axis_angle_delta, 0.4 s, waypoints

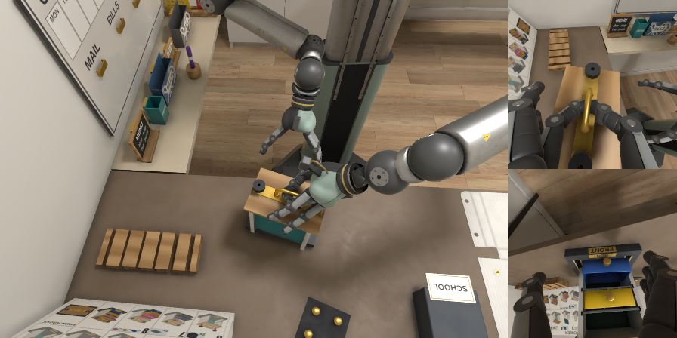R 268 -234 883, 55 -18 -82, 31 95 -1, 126, tips 0 -81 142, 23 80 142, 0 82 142, -23 81 142. L 437 -254 1007, -21 -68 -70, -95 30 0, 0, tips 0 2 142, 23 -77 145, 0 -8 147, -23 -87 141. Base. Camera 764 -311 1661, -51 -3 -86, 0 100 -3

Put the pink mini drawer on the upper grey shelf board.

right position: 6.1 1.4 -1.9; rotation: -0.30 -0.95 -0.12 12.8; gripper: 12.6; thumb: 0.0 -0.2 -0.1; index: 0.0 0.1 0.0; middle: 0.0 0.0 0.1; ring: 0.0 0.0 0.1
left position: 0.0 0.0 0.2; rotation: -0.52 -0.85 -0.09 0.1; thumb: 0.0 -1.8 -1.0; index: 0.0 0.0 0.0; middle: 0.0 3.5 -2.4; ring: 0.0 -0.1 -0.1
base: 0.0 0.0 0.0
